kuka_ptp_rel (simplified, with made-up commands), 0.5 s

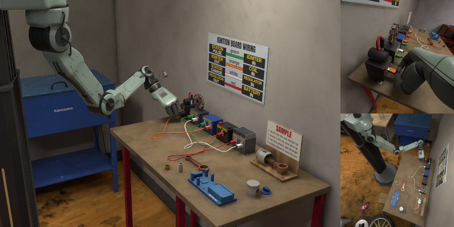R joints -48 32 73 -46 -101 116, 619 352 23, 40 11 -91, 33 -95 3, 0, tips 21 47 129, 24 67 132, 8 52 89, -13 49 80. Torso joints 564. Base. Camera 217 -1505 734, 18 92 -35, 98 -19 0

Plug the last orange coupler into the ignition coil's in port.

PTP_REL {A1 0.53, A2 2.40, A3 -4.41, A4 0.33, A5 1.70, A6 1.03}
SET_thumb({thumb_x 4.2, thumb_y 18.3, thumb_z -13.7})
SET_index({index_x 4.8, index_y -22.2, index_z -13.5})
SET_middle({middle_x 0.1, middle_y 0.0, middle_z -6.7})
SET_ring({ring_x 0.1, ring_y -0.1, ring_z -5.7})
SET_base({forward -0.4, left 0.0, turn_left -0.02})
